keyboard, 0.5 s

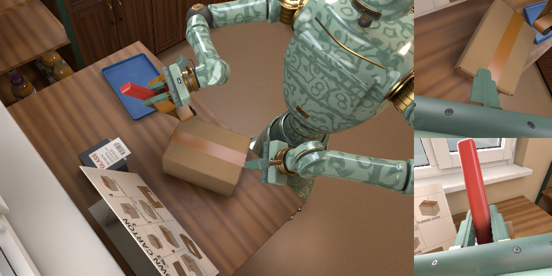R -107 745 568, -92 25 -31, -36 -20 91, 22. L 199 831 411, -53 80 29, 7 -30 95, 0. Base. Camera 1054, 8 86 51, 100 -9 0

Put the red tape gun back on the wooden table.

R> x10 L> d20 r22 w29 i4 q29 l14
